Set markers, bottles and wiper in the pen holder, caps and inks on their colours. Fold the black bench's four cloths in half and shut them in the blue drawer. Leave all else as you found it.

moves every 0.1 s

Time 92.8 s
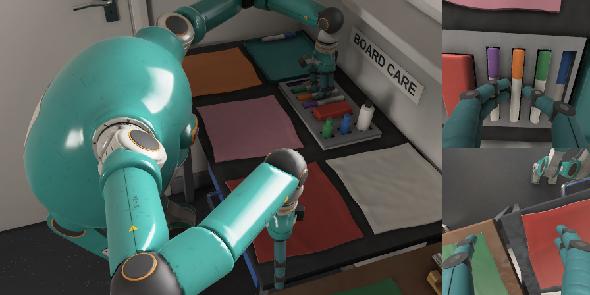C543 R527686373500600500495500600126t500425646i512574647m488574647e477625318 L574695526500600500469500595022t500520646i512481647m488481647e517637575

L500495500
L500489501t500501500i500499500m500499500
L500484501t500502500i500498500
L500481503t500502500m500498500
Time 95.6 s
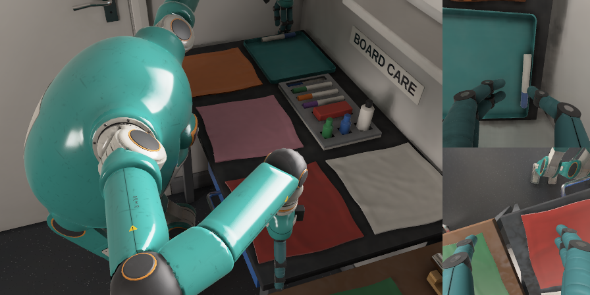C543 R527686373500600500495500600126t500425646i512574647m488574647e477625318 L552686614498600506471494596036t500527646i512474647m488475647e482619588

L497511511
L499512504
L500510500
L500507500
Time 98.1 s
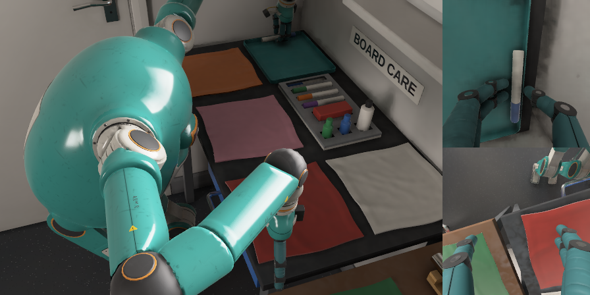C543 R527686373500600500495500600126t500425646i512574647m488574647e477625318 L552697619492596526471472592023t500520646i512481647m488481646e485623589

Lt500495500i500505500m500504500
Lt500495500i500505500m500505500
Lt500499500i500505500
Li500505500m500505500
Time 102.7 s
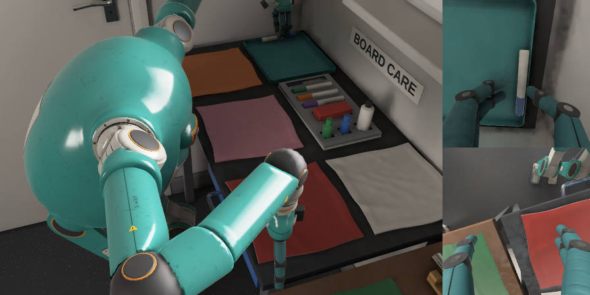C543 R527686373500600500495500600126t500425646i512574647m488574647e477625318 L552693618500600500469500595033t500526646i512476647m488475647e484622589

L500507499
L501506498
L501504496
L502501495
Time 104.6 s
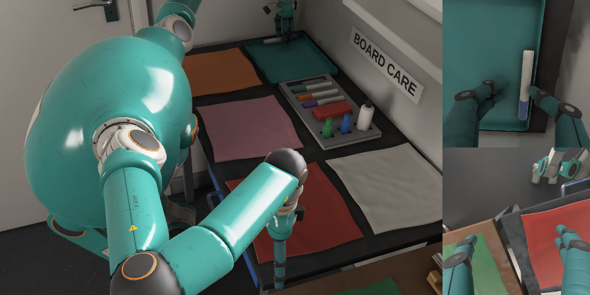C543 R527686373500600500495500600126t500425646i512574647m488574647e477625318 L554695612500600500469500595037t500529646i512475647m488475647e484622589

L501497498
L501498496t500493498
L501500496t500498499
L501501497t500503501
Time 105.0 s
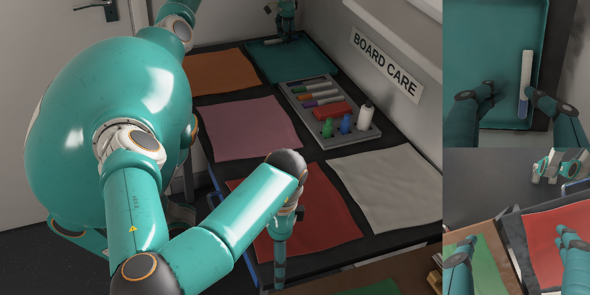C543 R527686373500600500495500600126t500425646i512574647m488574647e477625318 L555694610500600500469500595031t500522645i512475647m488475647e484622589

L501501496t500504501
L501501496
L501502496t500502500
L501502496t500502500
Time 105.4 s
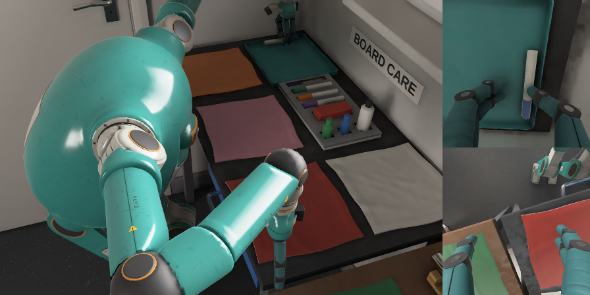C543 R527686373500600500495500600126t500425646i512574647m488574647e477625318 L555694609500600500469500595035t500527645i512475647m488475647e484622589

L501502496
L502502495
L502502495t500498500
L501503495
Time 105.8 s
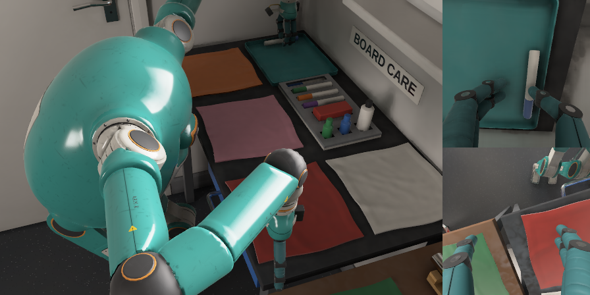C543 R527686373500600500495500600126t500425646i512574647m488574647e477625318 L556694607500600501469499595037t500528646i512475647m488475647e484622589

L501503496t500497500
L501503495
L501503496
Lt500496500
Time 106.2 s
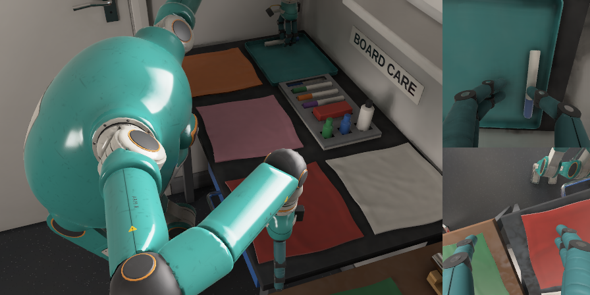C543 R527686373500600500495500600126t500425646i512574647m488574647e477625318 L556694605500600501469499595034t500526645i512475647m488475647e485622589

hold
hold
Lt500500501
Lt500501501
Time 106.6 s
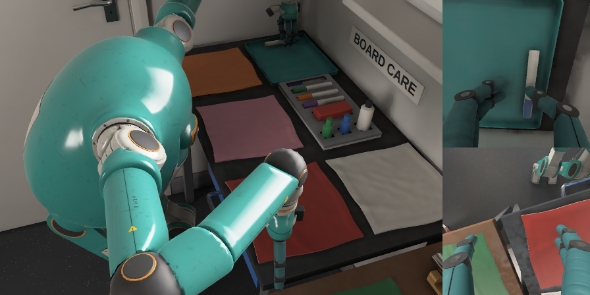C543 R527686373500600500495500600126t500425646i512574647m488574647e477625318 L556694605500600501469499595031t500523645i512475647m488475647e485622589

Lt500502501
Lt500503501
Lt500504501
L500503500t500505501
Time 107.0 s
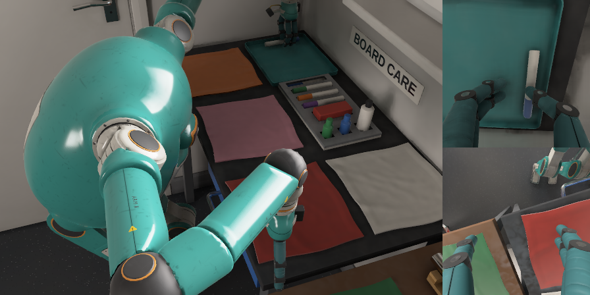C543 R527686373500600500495500600126t500425646i512574647m488574647e477625318 L556694605500600501469499595032t500524645i512475647m488475647e485622589

L500500500
L499498501t500504501
L499496502
L498496505t500500499
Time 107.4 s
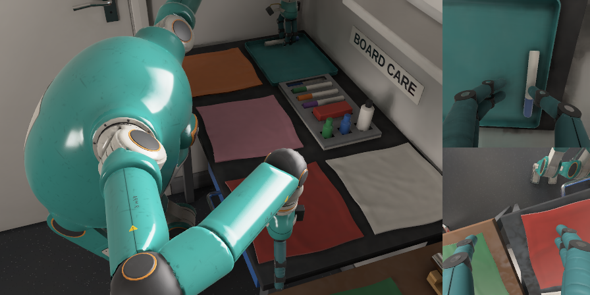C543 R527686373500600500495500600126t500425646i512574647m488574647e477625318 L556693606500600500469500595037t500529646i512475647m488475647e484621588

L498497507t500498500
L498499509
L497500510t500499500
L498502508
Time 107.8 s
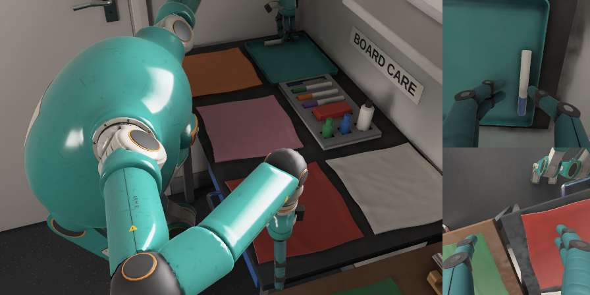C543 R527686373500600500495500600126t500425646i512574647m488574647e477625318 L555692610500600500469500595035t500527646i512475647m488475647e484621588

L499504505
L499504501
L500502500
hold
hold
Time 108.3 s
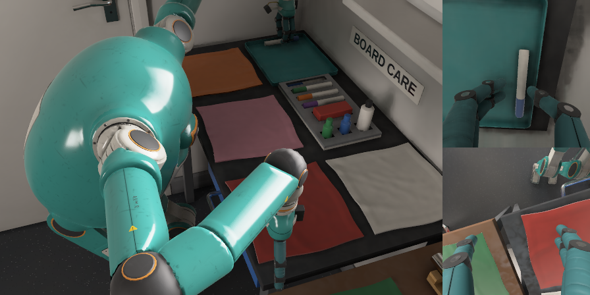C543 R527686373500600500495500600126t500425646i512574647m488574647e477625318 L555694610500600500469500595035t500527646i512475647m488475647e484622589

hold
L500502500
L500505499
L500506499
L500506499
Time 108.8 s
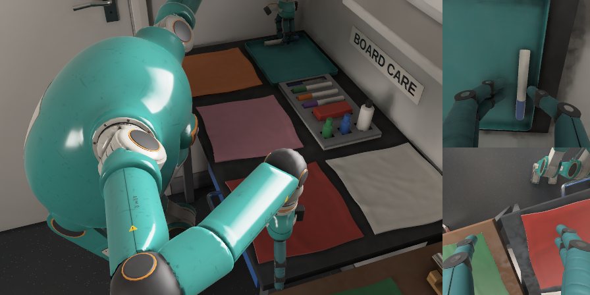C543 R527686373500600500495500600126t500425646i512574647m488574647e477625318 L555695610500600500469500595035t500527646i512475647m488475647e485622589

L500505499
L500504499
L500504499
L501504498
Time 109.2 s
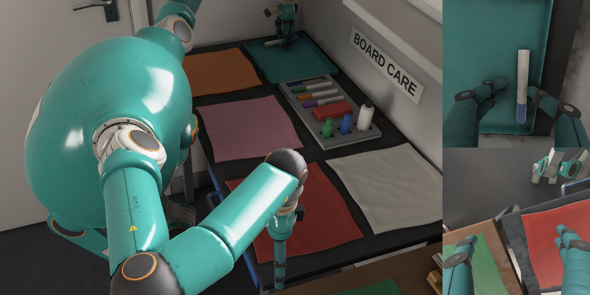C543 R527686373500600500495500600126t500425646i512574647m488574647e477625318 L555697610500600500469500595035t500527646i512475647m488475647e485622589

hold
hold
hold
Lt500495500i500506500m500505500
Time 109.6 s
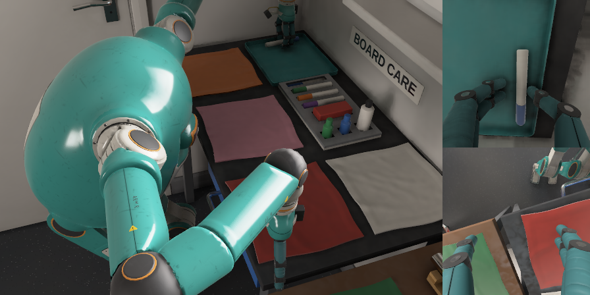C543 R527686373500600500495500600126t500425646i512574647m488574647e477625318 L555698609500600500469500595035t500527646i512475647m488475647e485623589

hold
Lt500495500i500506500m500505500
Lt500494500i500506500m500505500
Lt500495500i500506500m500505500
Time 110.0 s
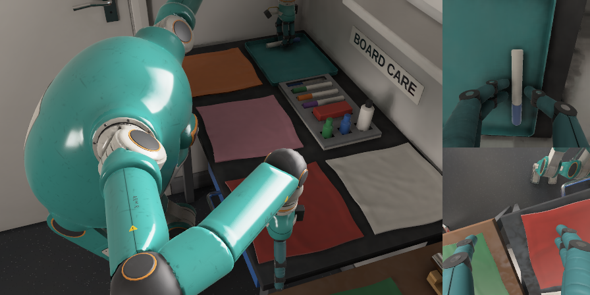C543 R527686373500600500495500600126t500425646i512574647m488574647e477625318 L555698609500600500469500595023t500521646i512481647m488480647e485623589

Lt500495500i500506500m500505500
Lt500495500i500506500m500505500
Lt500499500i500501500m500505500
Li500501499m500506500
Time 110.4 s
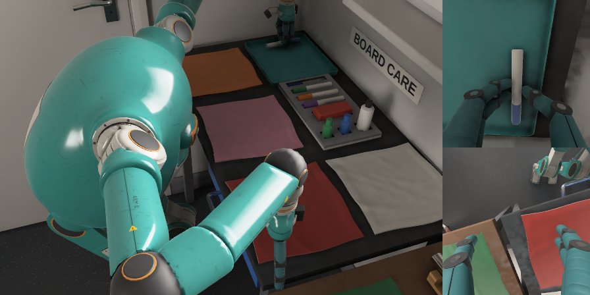C543 R527686373500600500495500600126t500425646i512574647m488574647e477625318 L555698609500600500469500595015t500517646i512485648m488485647e485623589

Lt500495498i500505498m500502499
Lt500490496i500509497m500505498
Lt500485494i500512496m500508496
Lt500485494i500512496m500509496
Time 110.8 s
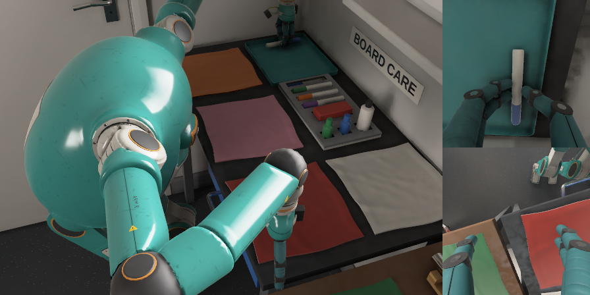C543 R527686373500600500495500600126t500425646i512574647m488574647e477625318 L555698609500600500469500595014t500517646i512486647m488486647e485623589

hold
Lm500509496
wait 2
L500496499
L499491499
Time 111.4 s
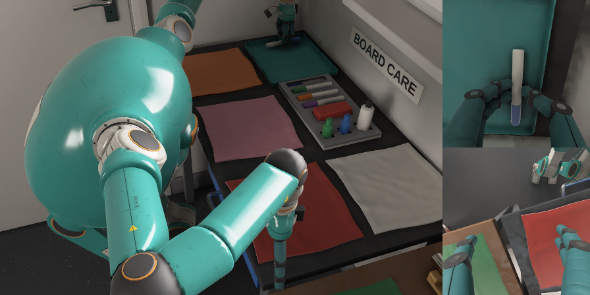C543 R527686373500600500495500600126t500425646i512574647m488574647e477625318 L555697609500600500469500595013t500516645i512486647m488487646e485623589

L499487499
L500484498
L500484496
L499484495500501500500
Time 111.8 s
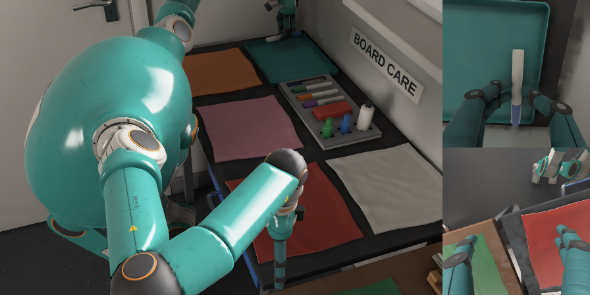C543 R527686373500600500495500600126t500425646i512574647m488574647e477625318 L555690608500600500469500595013t500516646i512486647m488487646e483620588

L499487494500505500500
L500491493500510500500
L500494492500514500500
L499496491500517500500
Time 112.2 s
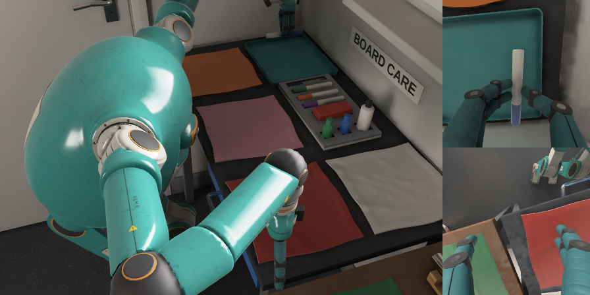C543 R527686373500600500495500600126t500425646i512574647m488574647e477625318 L555686605500600500486500599013t500516646i512486647m488487646e482619588

L499498491500517500500
L499499491499517500500
L499499490499518500500
L499498490500518500500
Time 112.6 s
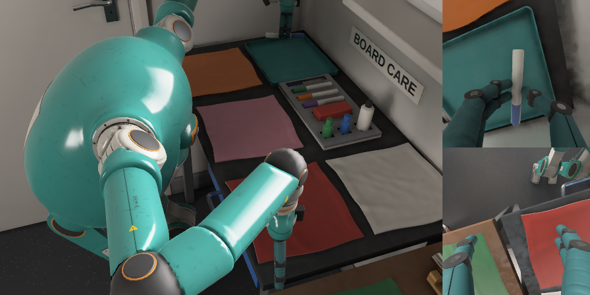C543 R527686373500600500495500600126t500425646i512574647m488574647e477625318 L554686600500600500513500599013t500516646i512486647m488487646e481618588

L500498490500517500500
L500499489500517500500
L499499490500518500500
L499499490500518500500
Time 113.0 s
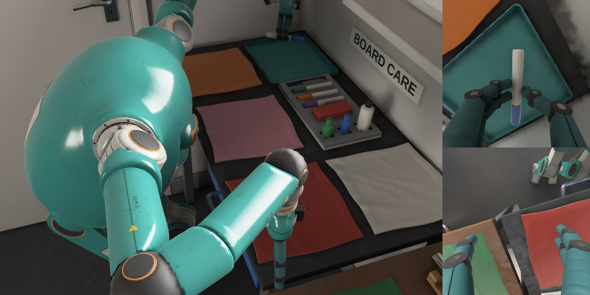C543 R527686373500600500495500600126t500425646i512574647m488574647e477625318 L554685596500600500539500592013t500516646i512486647m488487646e480617588

L499499490499517500500
L499499489499518500500
L500499490500518500500
L500499490500517500500
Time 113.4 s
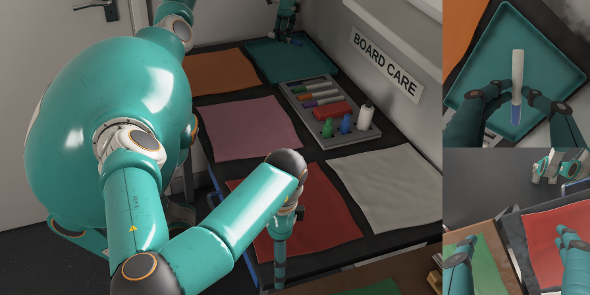C543 R527686373500600500495500600126t500425646i512574647m488574647e477625318 L554684591500600500563500578013t500516646i512486647m488487646e480616588

L499499489500517500500
L499498489500518500500
L499498490500518500500
L499499490500518500500
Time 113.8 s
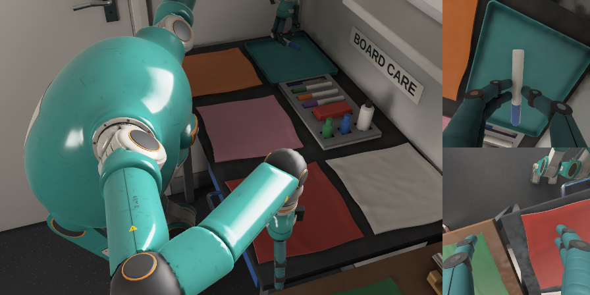C543 R527686373500600500495500600126t500425646i512574647m488574647e477625318 L554684587500600500582500558013t500516646i512486647m488487646e479616588

L500499490500518500500
L501499490499518500500
L501499490499518500500
L501500489500517500500
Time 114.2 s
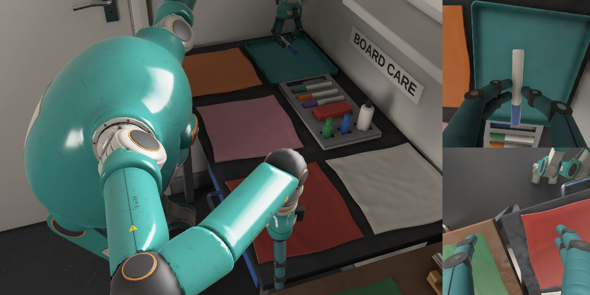C543 R527686373500600500495500600126t500425646i512574647m488574647e477625318 L554683582500600500594500534013t500516646i512486647m488487646e480616588

L502500488500517500500
L503500487500517500500
L505500486500517500500
L506501485500518500500
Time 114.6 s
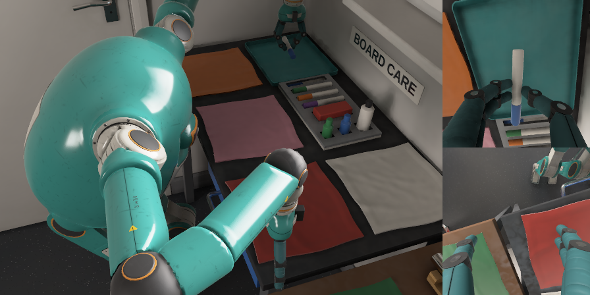C543 R527686373500600500495500600126t500425646i512574647m488574647e477625318 L556683576500600500600500507013t500516646i512486647m488487646e482617588

L506501486500518500500
L505501486499517500500
L505501486499517500500
L506501486500518500500
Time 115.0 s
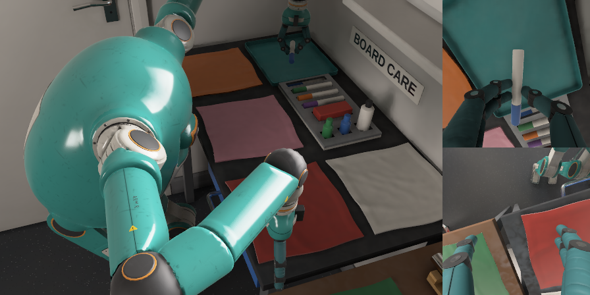C543 R527686373500600500495500600126t500425646i512574647m488574647e477625318 L558684570500600500598500480013t500516646i512486647m488487646e485620588

L506501485500518500500
L506500486500517500500
L506500486500518500500e509504498
L506501486500518499500
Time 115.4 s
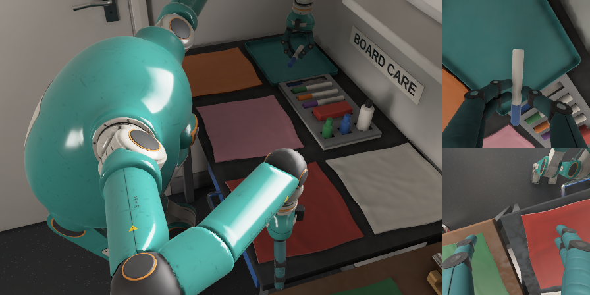C543 R527686373500600500495500600126t500425646i512574647m488574647e477625318 L561684564500600500589500454013t500516646i512486647m488487646e490624587

L506501485500518499500
L505501486500517500500
L506501486499518500500
L506501486499518500500
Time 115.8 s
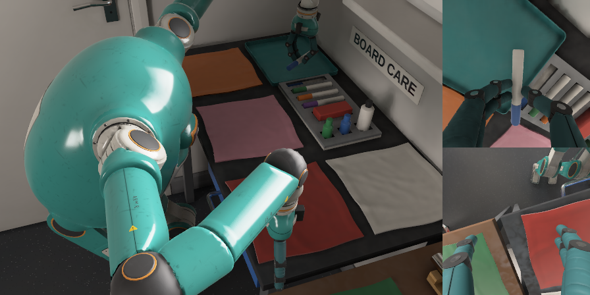C543 R527686373500600500495500600126t500425646i512574647m488574647e477625318 L564685557500600500573500432013t500516646i512486647m488487646e494626586

L506501486500517500500
L505500486500517500500
L505501486500518500500
L506501486500518500500
